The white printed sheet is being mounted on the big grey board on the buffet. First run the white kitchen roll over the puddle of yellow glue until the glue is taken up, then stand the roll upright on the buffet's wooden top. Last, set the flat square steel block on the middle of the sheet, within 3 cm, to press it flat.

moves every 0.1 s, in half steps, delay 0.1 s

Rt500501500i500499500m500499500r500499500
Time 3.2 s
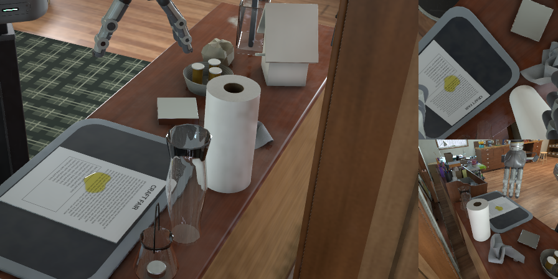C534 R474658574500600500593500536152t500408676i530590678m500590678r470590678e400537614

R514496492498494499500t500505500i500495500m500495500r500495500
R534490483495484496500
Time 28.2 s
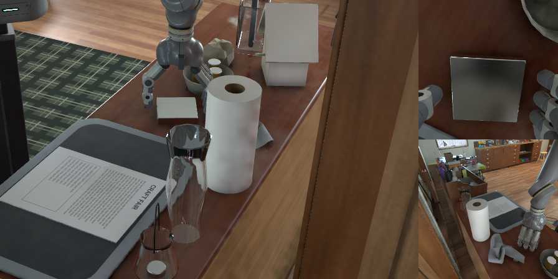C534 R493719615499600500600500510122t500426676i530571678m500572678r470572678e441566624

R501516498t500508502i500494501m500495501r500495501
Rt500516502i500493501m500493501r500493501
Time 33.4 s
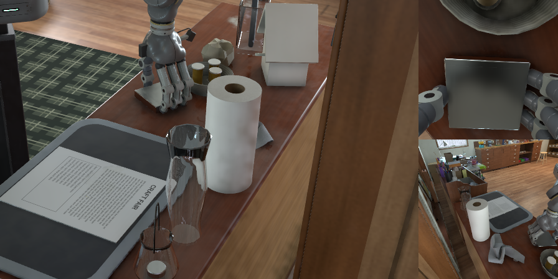C534 R481720630500600500562500422094t500438676i530554678m500554678r470554678e438564645

R496454482500498500500
R488454463500496500500
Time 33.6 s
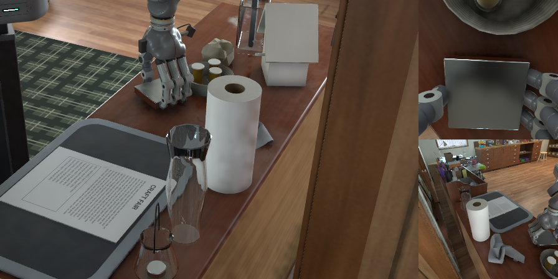C534 R481717630500600500562500422093t500437676i530554678m500554679r470554678e436562645

R481458437502494501500
R473474419502490501500
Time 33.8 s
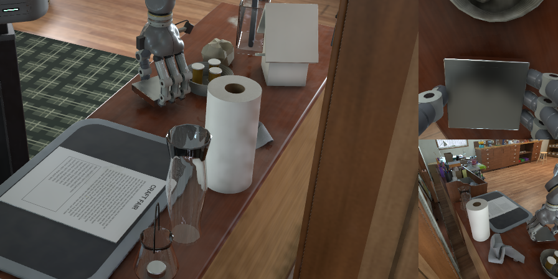C534 R480713625500600499564500423093t500437676i530554678m500554679r470554678e433559643

R470488408500488500500
R469492405500488500500
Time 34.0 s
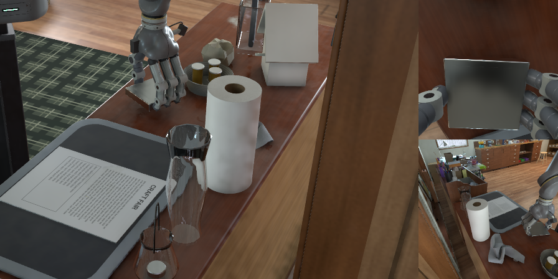C534 R476712616500600500567500426093t500437676i530554679m500554679r470554678e432556637

R472490404500488500500
R467490405500488500500
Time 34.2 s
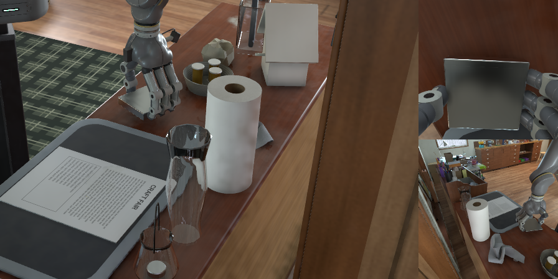C534 R473712605500600500571500429093t500437676i530554679m500554679r470554678e431556629

R467490405500486500500
R469490407500486500500
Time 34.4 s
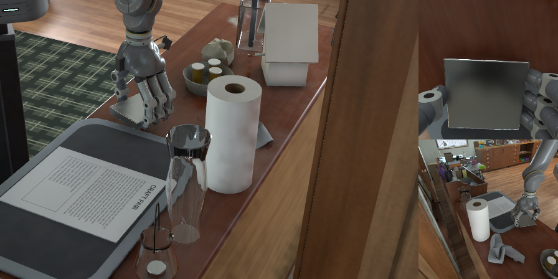C534 R470712594500600500574500433093t500437676i530554679m500554679r470554678e430555621

R471490406500486500500
R469490405500486500500
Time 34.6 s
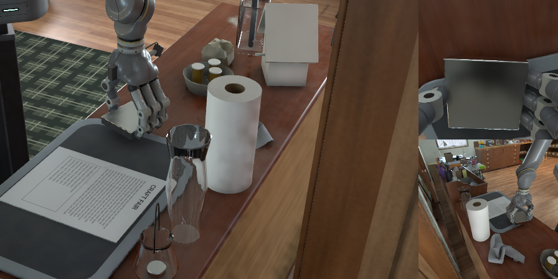C534 R466712584500600500578500438093t500437676i530554679m500554679r470554678e429555614

R469490405500486500500
R469490405500486500500
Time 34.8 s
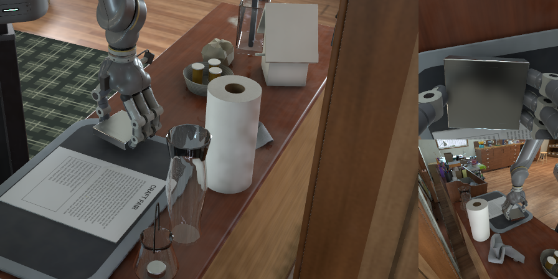C534 R463712574500600500582500442093t500437676i530554679m500554679r470554678e427556606

R469490405499486502500e484512445
R469490405500486500500e485514449
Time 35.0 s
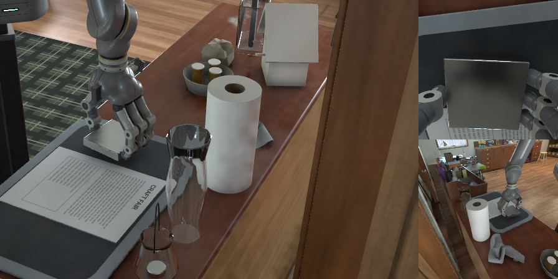C534 R460712563500600500585500447093t500437676i530554679m500554679r470554678e424557599

R469490407500488500500e480514445
R469490407498488499500e475514446
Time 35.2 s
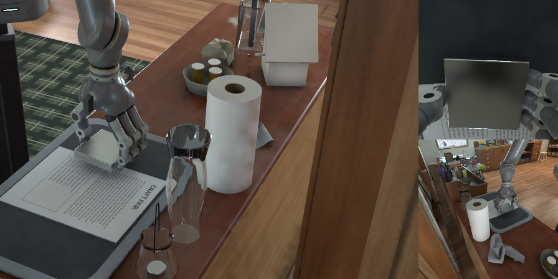C534 R456712552500600501588500452093t500437676i530554679m500554679r470554678e423558593

R472490415498490499500
R475492424498492499500
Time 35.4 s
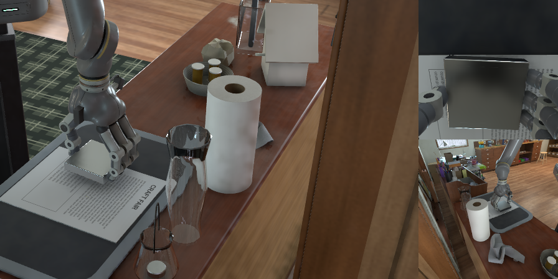C534 R453712542500600500590500456093t500437676i530554679m500554679r470554678e420560587

R481504444498494499500
R488516463500496500500
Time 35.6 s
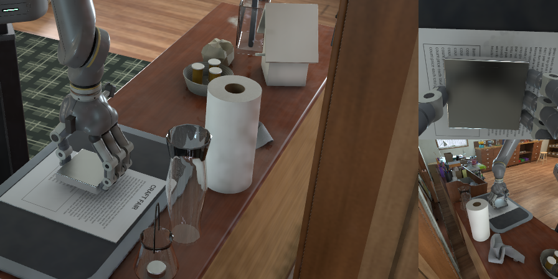C534 R450713533500600500591500459093t500437676i530554679m500554679r470554678e417563580

R495520485
R499514497
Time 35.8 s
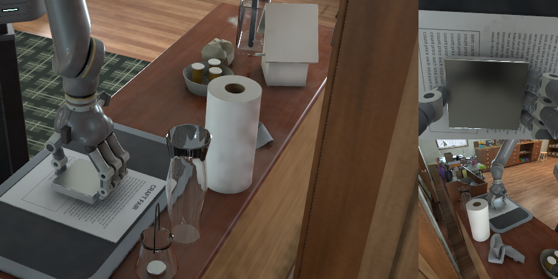C534 R449716531500600500592500460093t500437676i530554679m500554679r470554678e417564578

R499502502
hold
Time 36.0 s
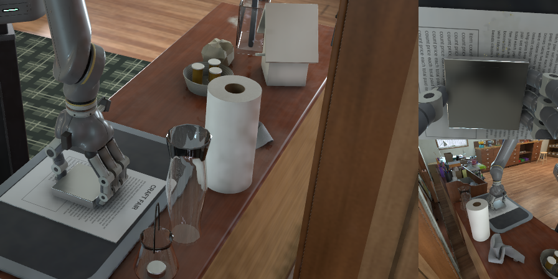C534 R449718531500600500592500460093t500437676i530554678m500554678r470554678e418566576

hold
hold
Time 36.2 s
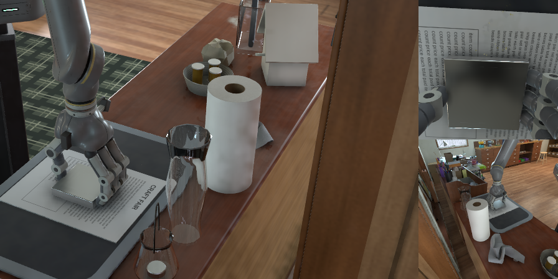C534 R449718531500600500592500460093t500437676i530554678m500554678r470554678e418566576

hold
hold
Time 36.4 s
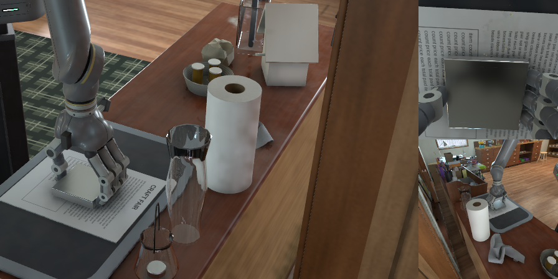C534 R449718531500600500591500460093t500437676i530554678m500554678r470554678e418566576

hold
hold
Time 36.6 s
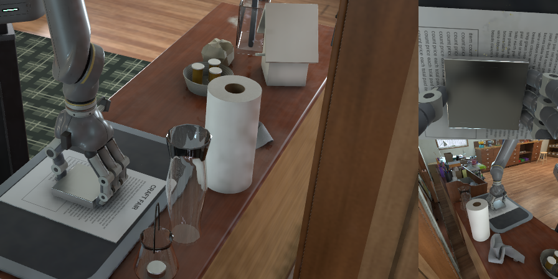C534 R449718531500600500591500460093t500437676i530554678m500554678r470554678e418566576

hold
Rt500533497i500481498m500481498r500481498
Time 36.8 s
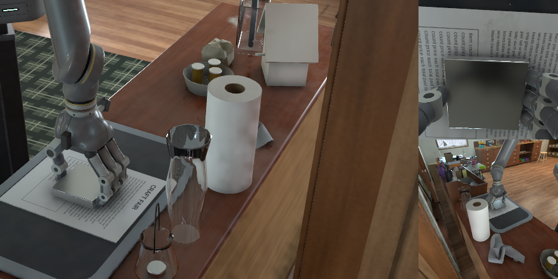C534 R449718531500600500591500460093t500437676i530554678m500554678r470554678e418566576

R500500500t500516500i500491500m500491500r500491500
Rt500499500i500501500m500501500r500500501
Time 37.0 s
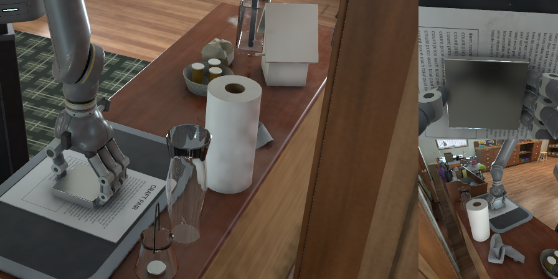C534 R449718531500600500591499460094t500437676i530554678m500554678r470554678e418566576

Rt500499500i500502500m500502500r500502500
Rt500498500i500503500m500503500r500503500
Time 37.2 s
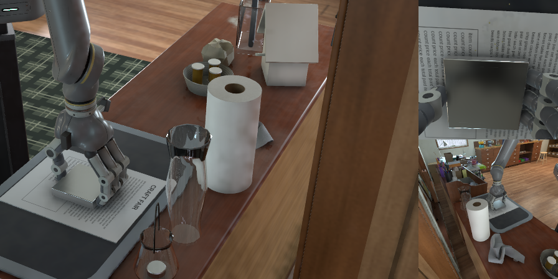C534 R449718531501600500591499460096t500435676i530555679m500555679r470555679e418566576

Rt500497500i500504500m500504500r500504500
Rt500493500i500510500m500510500r500510500
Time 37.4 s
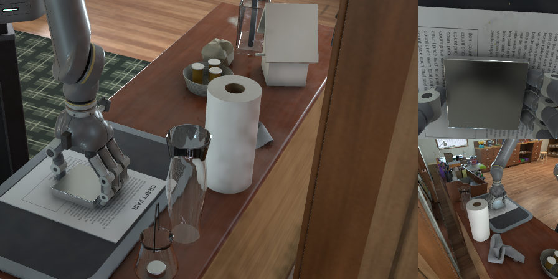C534 R449718531500600500591500460099t500434676i530556679m500556679r470557678e418566576

Rt500489500i500512500m500512500r500511500
Rt500495500
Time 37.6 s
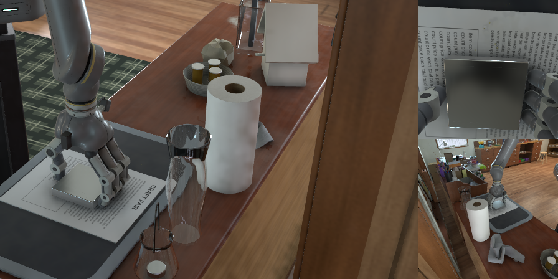C534 R449718531500600500591500460107t500431676i530561679m500562679r470562679e418566576

Rt500499500
Rt500503499
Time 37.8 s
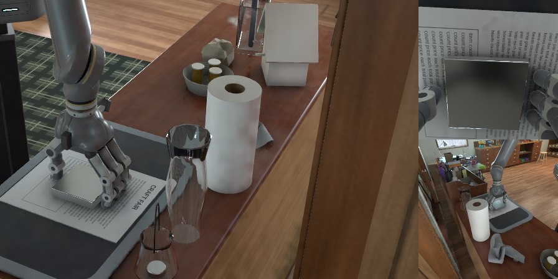C534 R449718531500600500591500460118t500426676i530568679m500568679r470567679e418567576

Rt500502500
hold
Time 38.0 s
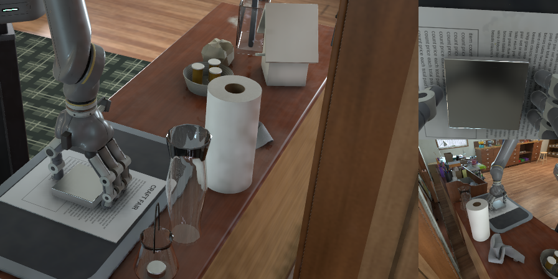C534 R449718531500600500591500460116t500429676i530568679m500568679r470568679e418567576

R500488500
R500470500
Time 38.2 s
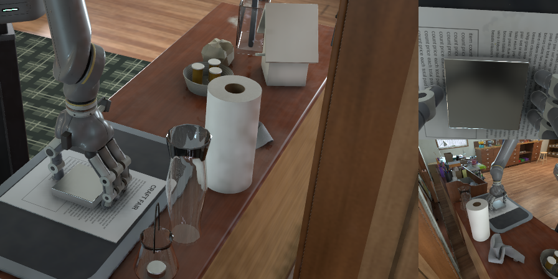C534 R449718531500600500591500460116t500429676i530568679m500568679r470568679e418567576

R497448503
R493430508
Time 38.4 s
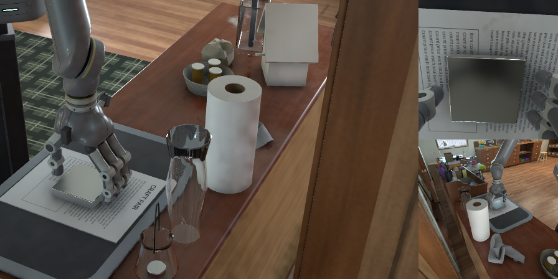C534 R449712531500600500591500460116t500429676i530568679m500568679r470568679e416562579

R485420516
R478422526
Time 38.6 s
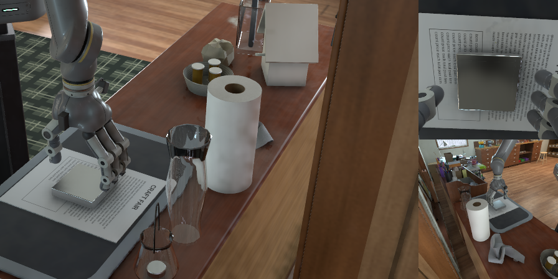C534 R448703533500600500591500460116t500429676i530568679m500569679r470568679e412556583

R470428534
R468438535
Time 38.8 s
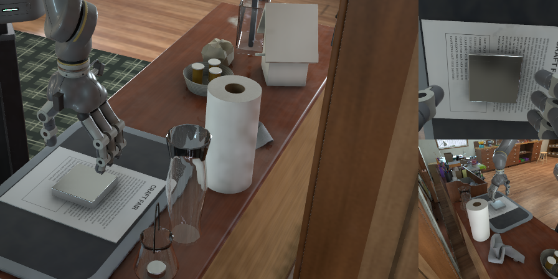C534 R445697535500600499591499460116t500429676i530568679m500569679r470568679e410553586

R471448532
R477460528
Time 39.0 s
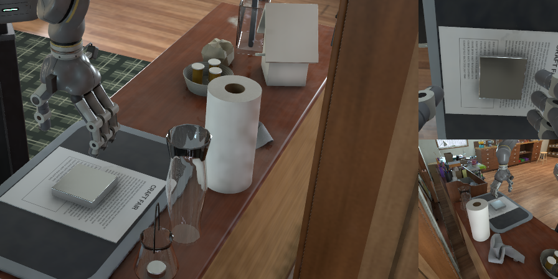C534 R442690539501600499591499460116t500429676i530568679m500569679r470568679e405547591

R485474518
hold
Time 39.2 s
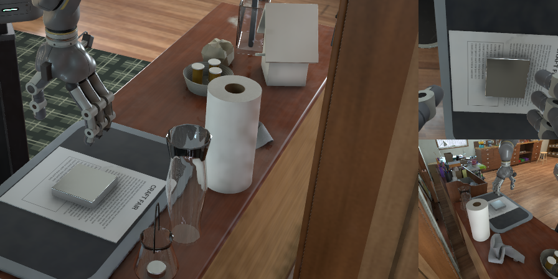C534 R439686542500600499591499460116t500429676i530568679m500569679r470568679e401543596

hold
hold
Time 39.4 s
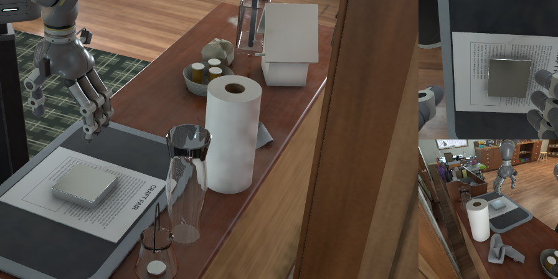C534 R439685542500600500591500459116t500429676i530568679m500569679r470568679e400543596

hold
hold
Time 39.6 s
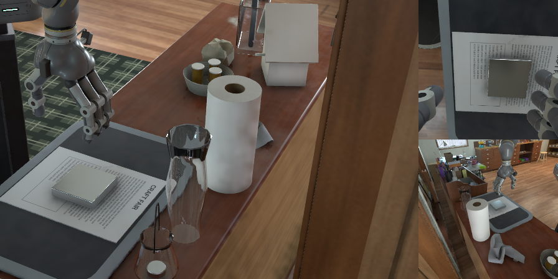C534 R439686542500600500591500459116t500429676i530568679m500569679r470568679e401543596

hold
hold
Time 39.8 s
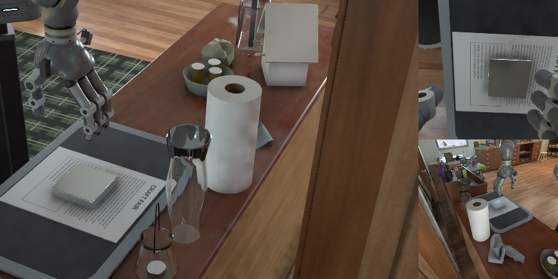C534 R439686542500600500591500460116t500429676i530568679m500569679r470568679e401543596

hold
hold
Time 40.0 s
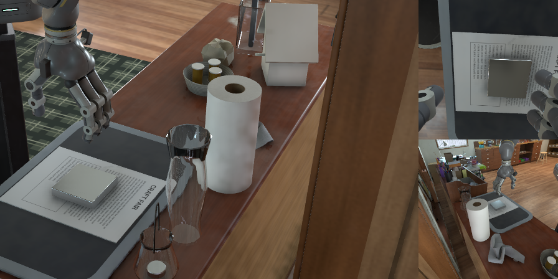C534 R439686542500600500591500460116t500429676i530568679m500569679r470568679e401543596

hold
hold
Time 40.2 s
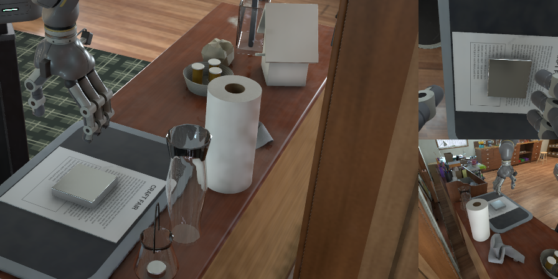C534 R439686542500600500591500460116t500429676i530568679m500569679r470568679e401543596

hold
hold
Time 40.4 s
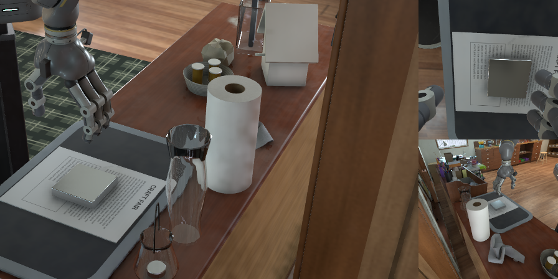C534 R439686542500600500591500460116t500429676i530568679m500569679r470568679e401543596

hold
hold
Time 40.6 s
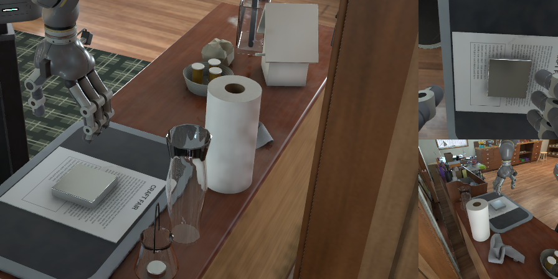C534 R439686542500600500591500460116t500429676i530568679m500569679r470568679e401543596

hold
hold
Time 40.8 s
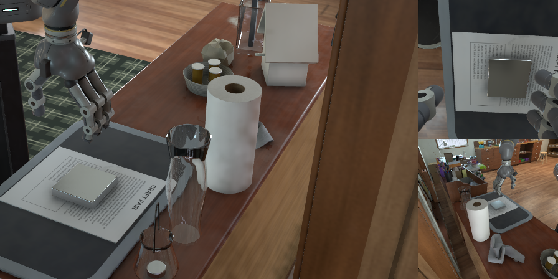C534 R439686542500600500591500460116t500429676i530568679m500569679r470568679e401543596

done
